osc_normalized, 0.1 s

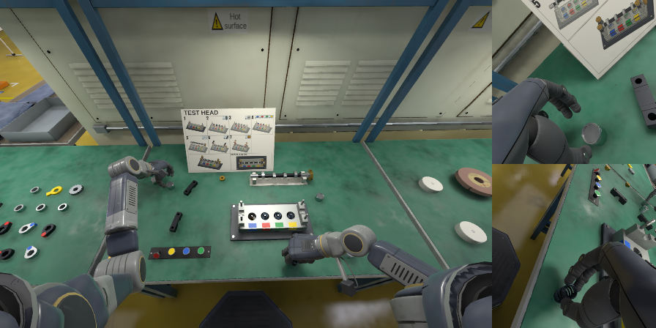R 265 -171 36, 0 0 -100, 17 98 0, 15, tips 15 31 123, 23 63 125, 7 61 125, -10 40 63, -21 40 56. L 593 341 58, 0 0 -100, -98 17 0, 46, tips 15 -16 124, 24 -77 125, 6 -77 125, -10 -40 66, -22 -39 59. Base. Camera 111 -2 710, 66 -1 -75, -2 -100 0

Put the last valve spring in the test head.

[-0.001, -0.001, 0.005, 0.000, 0.000, 0.000, 0.99, 0.000, 0.000, 0.000, 0.000, 0.000, 0.000, 0.000, 0.000, 0.000, 0.000, -0.001, -0.006, -0.001, 0.000, -0.007, 0.000, 0.000, 0.000, 0.000, 0.000, 0.000, 0.04, 0.000, 0.000, 0.000, 0.000, 0.000, 0.000, 0.000, 0.000, 0.000, 0.000, 0.000, 0.000, 0.000, 0.000, 0.000, 0.000, 0.000, 0.000]
